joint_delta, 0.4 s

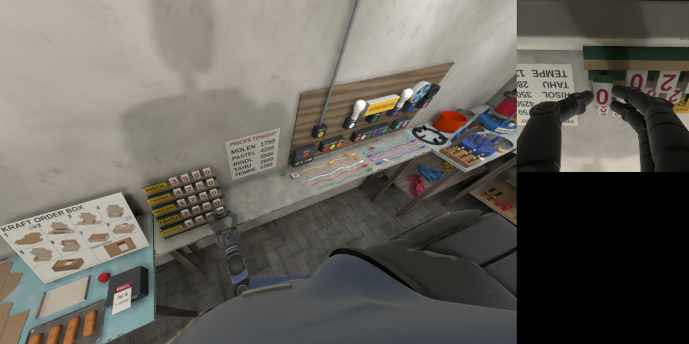R joints 2 22 -72 104 71 -3 -79, 589 -1 82, 100 3 5, -3 100 5, 28, tips 0 -27 177, 15 24 177, -15 24 178. Torso joints 851. Base. Head -21 49. Camera 126 -33 884, 62 -23 -75, -36 -93 0

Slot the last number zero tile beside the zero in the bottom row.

R483485528490481512493485t500515495i500490497m500489497 B500500500
